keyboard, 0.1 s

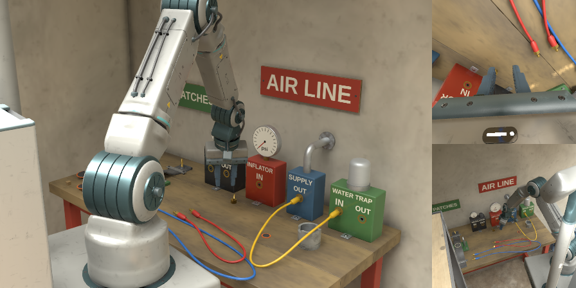R 25 546 1342, -2 96 28, -100 0 -9, 30. Camera 660, 0 31 95, 100 0 0

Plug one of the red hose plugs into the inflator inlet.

> a17 f7 w1 q5
